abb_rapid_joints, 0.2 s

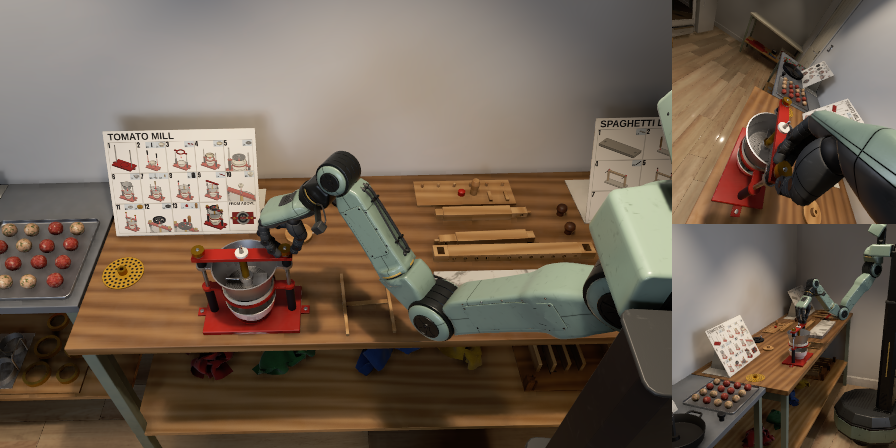R joints -56 37 102 14 -104 -14, 375 567 1041, -1 0 -100, 20 98 0, 17, tips 12 37 147, 31 69 149, 8 77 150, -13 49 71. Torso joints 623. Base. Camera -422 375 1948, 70 6 -72, 8 -100 -2
MoveAbsJ [-56.4,37.4,101.6,14.0,-103.8,-14.4], vmax, fine, tool0;
g_MoveTo 16.7;
Set_thumb [11.6,36.8,147.5];
Set_index [31.0,68.5,148.8];
Set_middle [8.4,76.7,150.0];
Set_ring [-13.3,49.4,71.0];
Set_torso [622.9];
Set_base [0.0,0.0,0.0];

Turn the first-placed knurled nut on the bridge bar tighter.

MoveAbsJ [-59.7,36.4,104.0,2.6,-103.6,-2.7], vmax, fine, tool0;
g_MoveTo 1.0;
Set_thumb [25.7,70.9,134.2];
Set_index [28.1,56.5,144.3];
Set_middle [6.8,57.2,141.5];
Set_ring [-13.2,49.9,69.0];
Set_base [0.1,0.0,0.0];
